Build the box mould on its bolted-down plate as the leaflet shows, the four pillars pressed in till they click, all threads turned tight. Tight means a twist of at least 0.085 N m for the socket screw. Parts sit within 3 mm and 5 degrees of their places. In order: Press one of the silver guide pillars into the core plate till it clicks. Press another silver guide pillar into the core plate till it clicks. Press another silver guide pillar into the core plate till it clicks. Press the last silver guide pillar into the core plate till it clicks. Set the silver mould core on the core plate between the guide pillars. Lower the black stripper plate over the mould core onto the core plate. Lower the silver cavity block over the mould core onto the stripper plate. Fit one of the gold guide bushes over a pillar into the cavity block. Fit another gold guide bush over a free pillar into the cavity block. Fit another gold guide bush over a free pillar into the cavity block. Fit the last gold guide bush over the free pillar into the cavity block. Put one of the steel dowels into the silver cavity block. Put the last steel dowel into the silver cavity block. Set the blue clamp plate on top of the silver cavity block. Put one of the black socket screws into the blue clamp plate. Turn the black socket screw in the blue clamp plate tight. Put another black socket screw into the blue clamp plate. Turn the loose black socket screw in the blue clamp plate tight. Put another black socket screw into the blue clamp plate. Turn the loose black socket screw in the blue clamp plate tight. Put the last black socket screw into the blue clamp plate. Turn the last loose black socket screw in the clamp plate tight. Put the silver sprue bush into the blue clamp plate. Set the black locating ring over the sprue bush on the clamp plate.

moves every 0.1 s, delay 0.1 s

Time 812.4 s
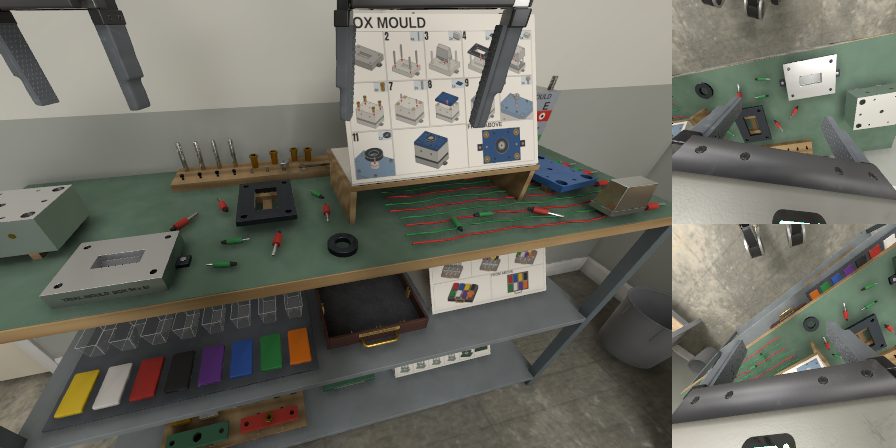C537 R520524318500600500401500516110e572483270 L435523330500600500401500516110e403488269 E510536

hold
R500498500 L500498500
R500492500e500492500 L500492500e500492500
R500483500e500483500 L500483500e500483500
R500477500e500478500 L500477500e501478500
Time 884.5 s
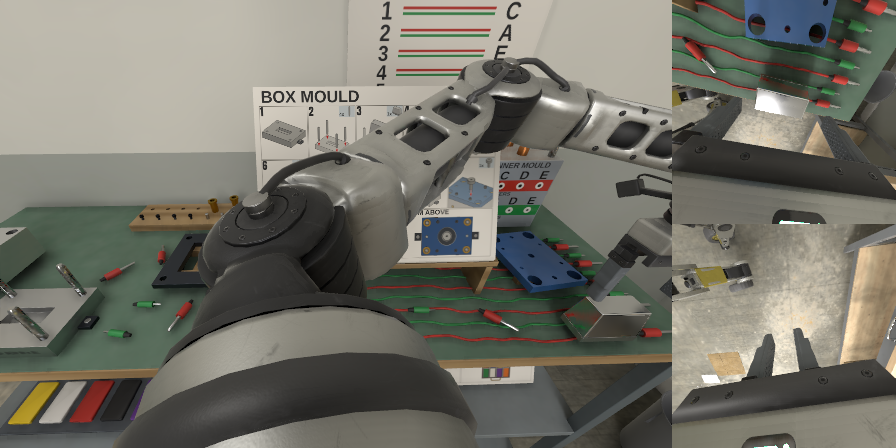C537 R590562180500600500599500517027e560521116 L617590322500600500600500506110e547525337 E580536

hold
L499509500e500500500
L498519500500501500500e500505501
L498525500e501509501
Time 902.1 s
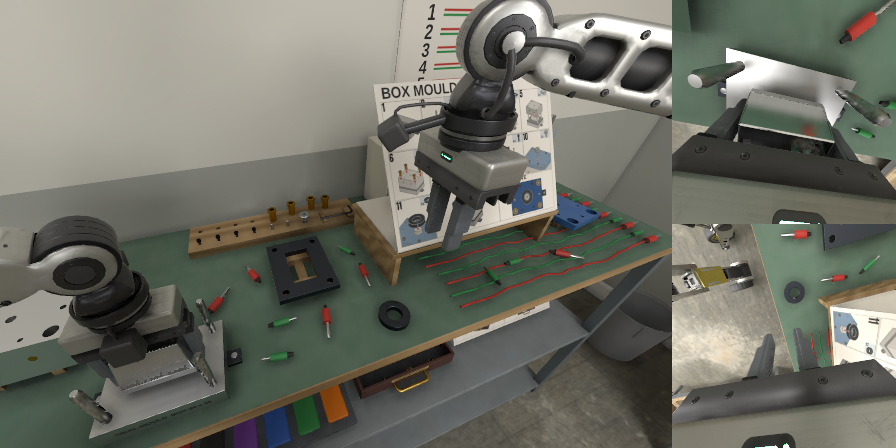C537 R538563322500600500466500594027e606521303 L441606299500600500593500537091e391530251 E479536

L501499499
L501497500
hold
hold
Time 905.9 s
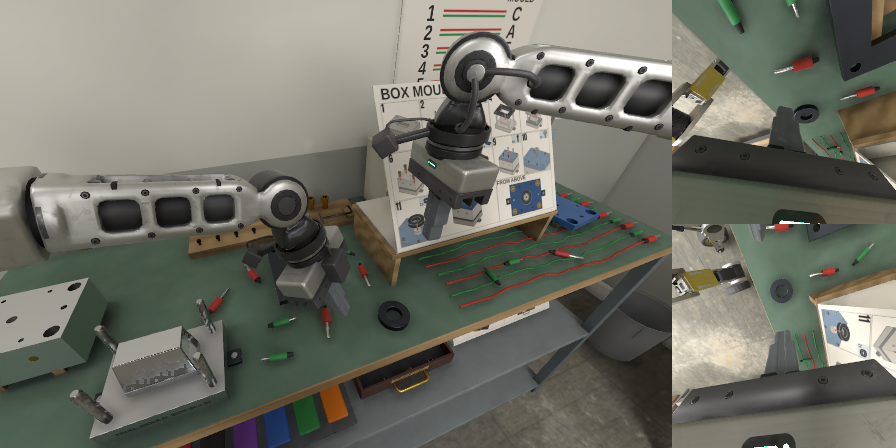C537 R538569331501600499471501596000e605523306 L505598318537593497535489593000e427532280 E479536

hold
B500500504
B500500515
B500500532
R498500500 L499500500500499500500 B500500548
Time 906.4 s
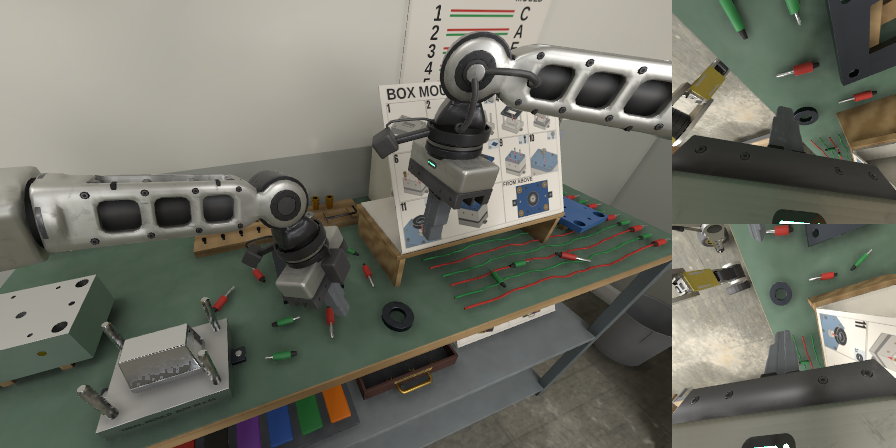C537 R538569331500600499471501596000e605523305 L505598318537593497535489593000e427532281 E479536

B500500559
L499500500 B500500566
B500500569
R499500501 B500500566
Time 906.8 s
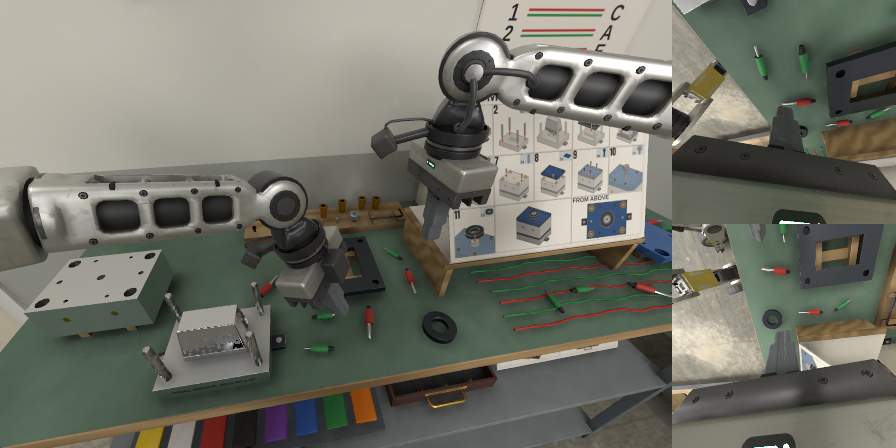C537 R538569331501600499471501596000e606523303 L505598318537593498534489593000e428532282 E479536

B500500559
R500500500 B500500548
R501500499 B500500534
B500500517
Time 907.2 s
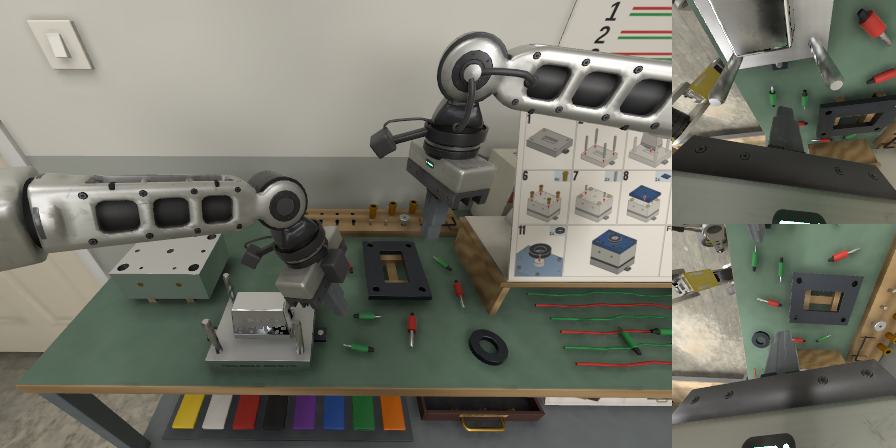C537 R538569331501600499471502596000e604523306 L505598318537593498534489593000e427532280 E479536

R502500500 L501500500
hold
hold
hold
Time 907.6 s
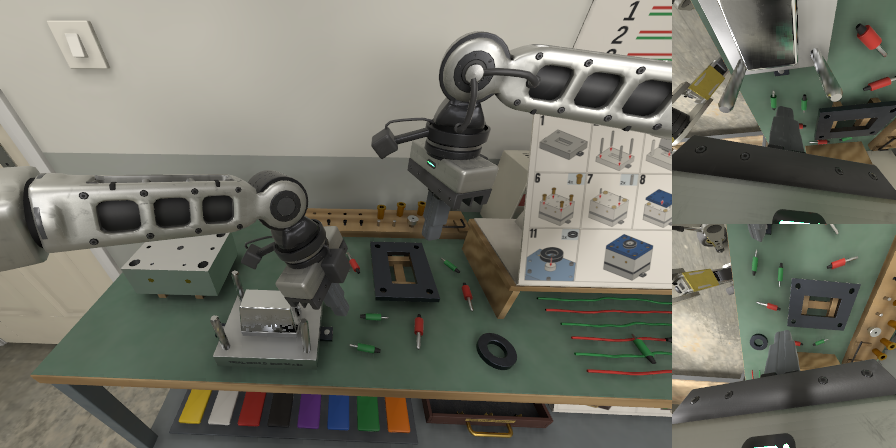C537 R538569331501600499471501596000e604523306 L505598318537593498534489593000e427532280 E479536

hold
Re499495499
Re501489496
Re499486496
Re499484495
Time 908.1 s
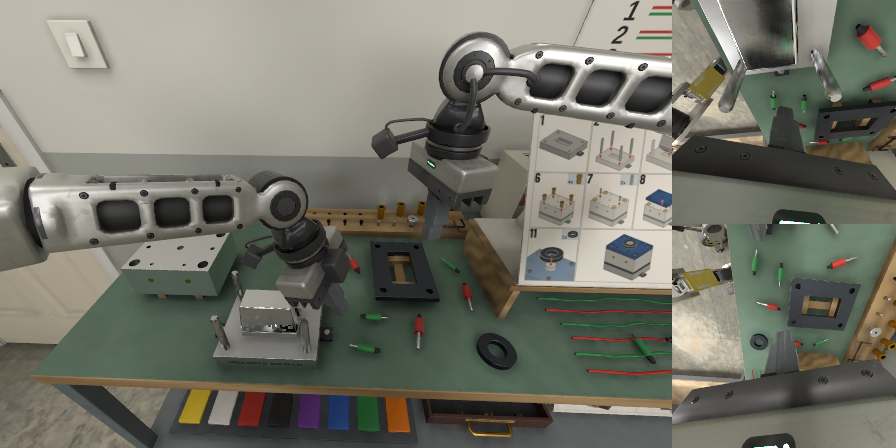C537 R538569331501600499471501596000e604521305 L505598318537593497534489593000e427532280 E479536

Re497482495
Re498482494
Re497482494
Re496482494
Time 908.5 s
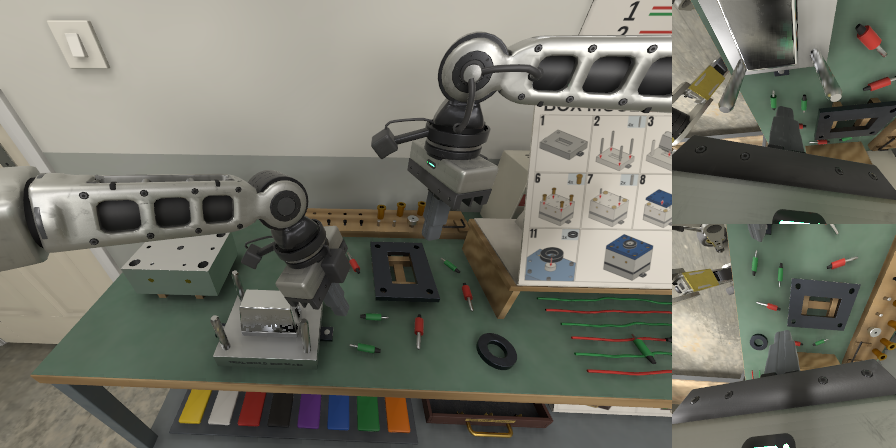C537 R538569331501600499471502596000e604514303 L505598318537593498534489593000e427532280 E479536

hold
hold
hold
R500508513499502500500 L515498505500495498500
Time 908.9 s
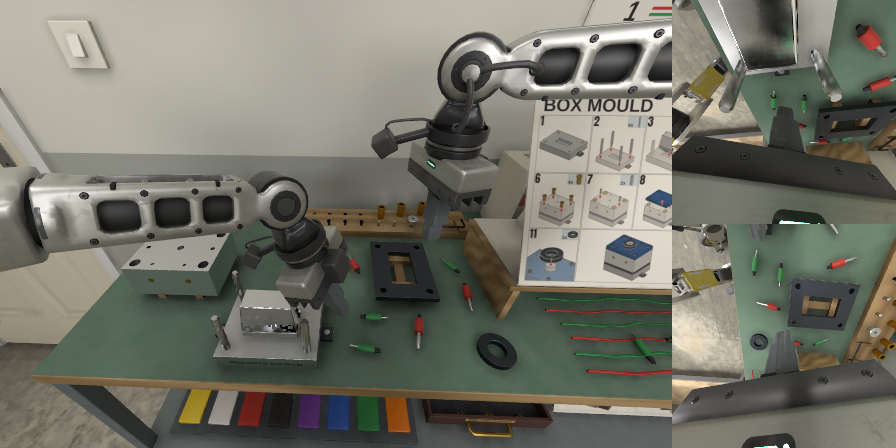C537 R538569331501600499471501596000e603509301 L505598318537593498534489593000e427532280 E479536

R500517527499505500500e491513515 L531496510501490495500
R500523538498507500500e488521521 L543495514501487494500
R500526542497507500500e485521522 L547495515501485493500
R500527543498507500500 L550496516501484492500
